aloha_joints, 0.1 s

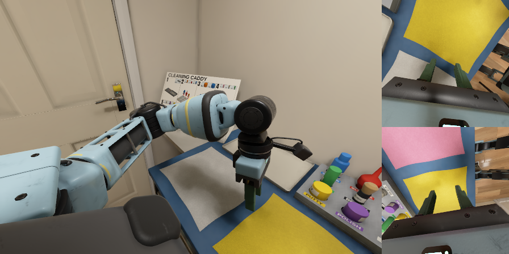R joints 152 23 -101 115 -65 80 -3, 399 -53 122, 1 0 -100, -100 0 -1, 48. L joints 114 49 -68 118 101 -94 -2, 444 170 83, -4 -25 -97, -94 -31 12, 45. Torso joints 334. Base. Head 55 30. Camera 189 74 410, 50 71 -50, 82 -57 0
[1.995, 0.849, -1.190, 2.051, 1.756, -1.641, -0.028, 0.41, 2.647, 0.410, -1.758, 2.012, -1.135, 1.401, -0.053, 0.43, 0.334, 0.000, 0.000, 0.000, 0.961, 0.523]

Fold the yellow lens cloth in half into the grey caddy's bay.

[2.106, 0.806, -1.312, 2.040, 1.771, -1.629, -0.094, 0.41, 2.645, 0.410, -1.758, 2.012, -1.136, 1.399, -0.053, 0.43, 0.335, 0.000, 0.000, 0.000, 0.960, 0.522]
